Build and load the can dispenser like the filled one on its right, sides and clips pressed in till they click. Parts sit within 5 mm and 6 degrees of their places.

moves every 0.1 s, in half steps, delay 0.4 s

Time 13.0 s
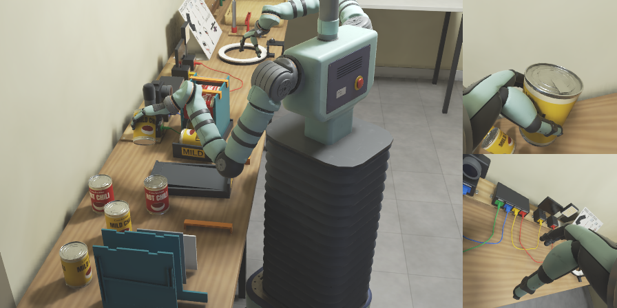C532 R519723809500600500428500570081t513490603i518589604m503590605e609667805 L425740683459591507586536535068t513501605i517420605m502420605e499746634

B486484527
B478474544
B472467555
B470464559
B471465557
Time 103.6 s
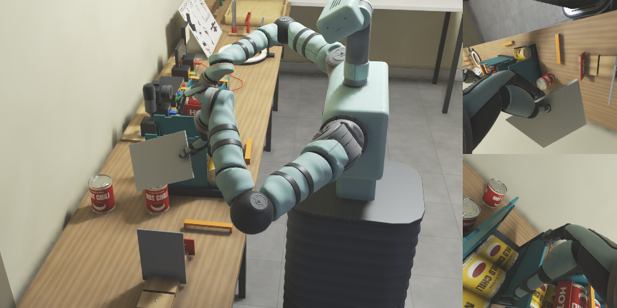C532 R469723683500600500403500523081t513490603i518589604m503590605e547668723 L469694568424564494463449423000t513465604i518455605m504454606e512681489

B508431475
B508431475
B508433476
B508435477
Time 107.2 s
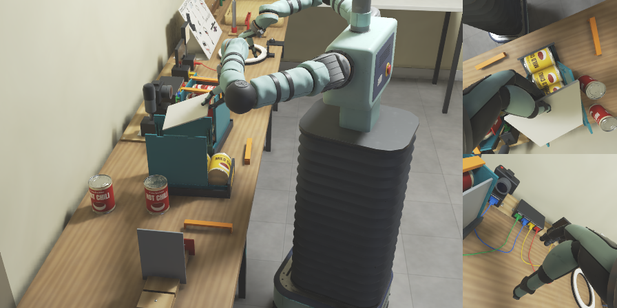C532 R513723806500600500411500546081t513490603i518589604m503590605e601668829 L478712672417548473455412484000t513465604i518455605m504454606e507676611

L496518502495494507500
L492534501e497536505
L493526493e503532495
L496508485
L499504487492504501500
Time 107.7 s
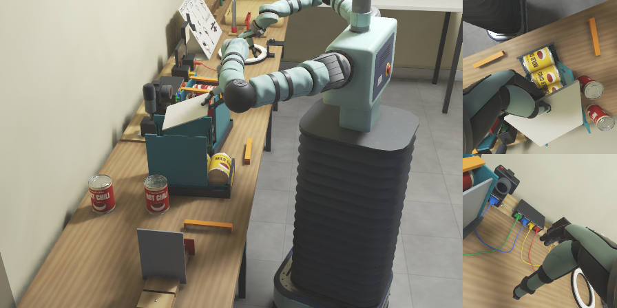C532 R513723806500600500411500546081t513490603i518589604m503590605e601668829 L478713672417546469457411484000t513465604i518455605m504454606e506676613

L502508497483506503500
L503510502480508503500
L500516503480508503500
L491536506
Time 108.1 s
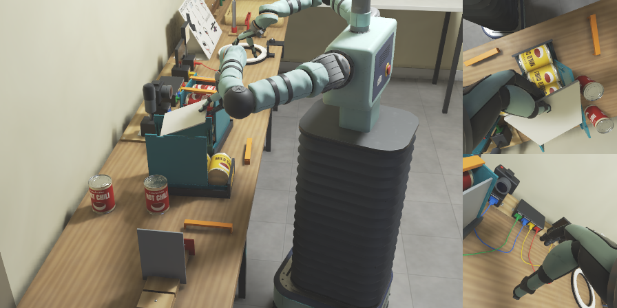C532 R513723806500600500411500546081t513490603i518589604m503590605e601668829 L476718671416545468458411484000t513466605i518455605m504454605e507680612

L481556506496502502500
L483568503499500504500
L492572501501500508500e514570505
L496566502502502514500
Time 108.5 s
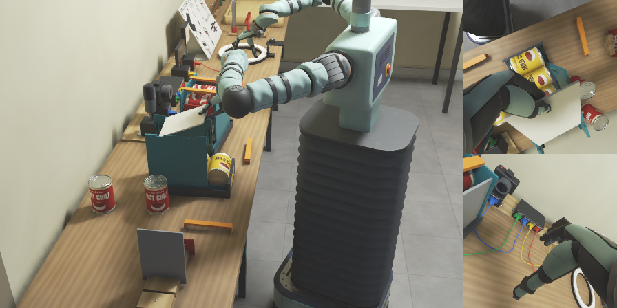C532 R513723806500600500411500546081t513490603i518589604m503590605e601668829 L476721670414539467459409499000t513466605i518455605m504455605e505682616

L499558502503500517500
L506556499504500525500
L511556498503500534500
L511550498504500535500
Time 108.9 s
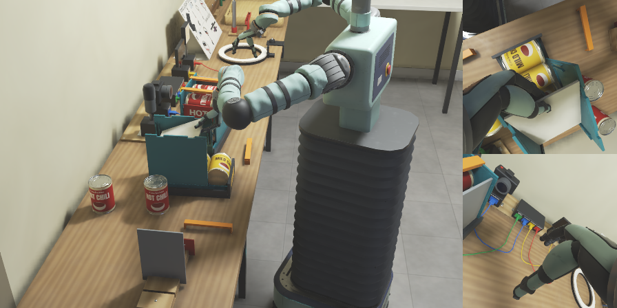C532 R513723806500600500411500546081t513490603i518589604m503590605e601668829 L472736671413535466462407501000t513466605i518455605m504455605e506694618

L508544499505502528500
L504530501502502501500
L502514501498500479500
L500504500498500482500
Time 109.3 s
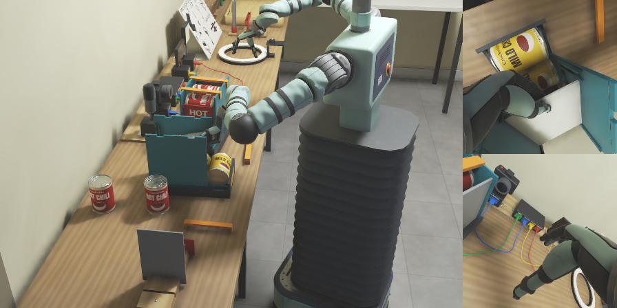C532 R514723806500600500411500546081t513490603i518589604m503590605e601668829 L472749671408519467480402500000t513466605i518455605m504455605e510706618

hold
L503496500500500497500t506459471i497529481m500517489
hold
L501498498
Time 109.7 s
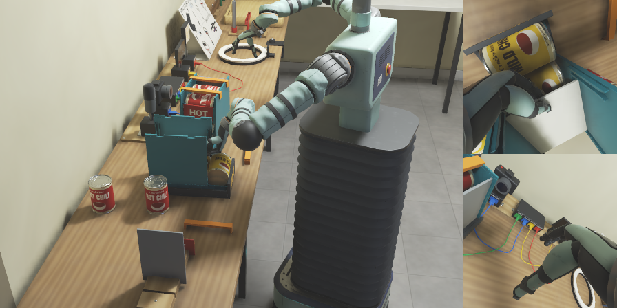C532 R513723806500600500411500546081t513490603i518589604m503590605e601668829 L473756672407516467484401499000t513465605i518455605m504455605e512710618

hold
Lt504467481i498523487m501513493
Lt501488496i499508497m500505498
Lt500501500i500499500m501500500
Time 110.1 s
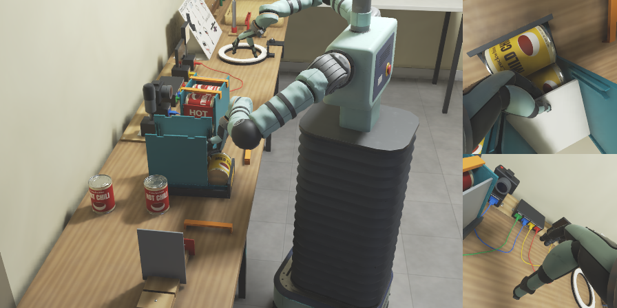C532 R513723806500600500411500546081t513490603i518589604m503590605e601668829 L473757672407519467480402499000t514465604i518454605m504455605e512710618

Lm503499500
Lt500502499i500499499m501498499
Li500498499m501498499
Lt500506499i500495499m501495499
Lt500508500i500493500m500494500
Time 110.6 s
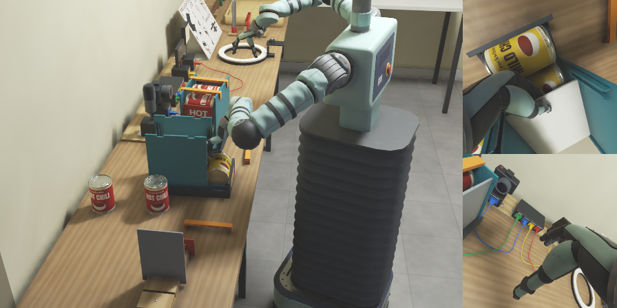C532 R514723806500600500411500546081t513490603i518589604m503590605e601668829 L473757672407519467480402499000t513466605i518453606m502454606e512710618

Lt499506500
Lm499498500
L506496499t499500500i500501500m500501500
L520494497i500503500m500501500
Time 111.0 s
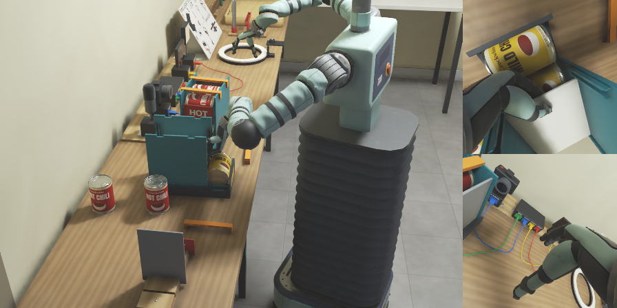C532 R513723806500600500411500546081t513490603i518589604m503590605e601668829 L472757672407519467480402499006t514469604i518450605m504451605e512710618

L535492496
L548488495
L553480494
L541472495500500500500
